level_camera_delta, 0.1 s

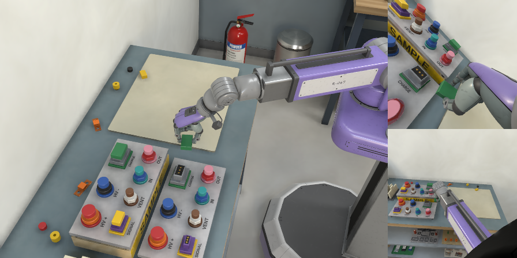R -17 973 881, 1 100 1, -100 1 7, 13, tips 15 22 122, 15 67 123, 7 32 71, -8 29 65, -17 31 57. Base. Camera 1086, 1 72 69, 100 -1 0

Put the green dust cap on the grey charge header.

R488499444499513501487t501513497i502488498m500500500r500501499l501499501 B500500500
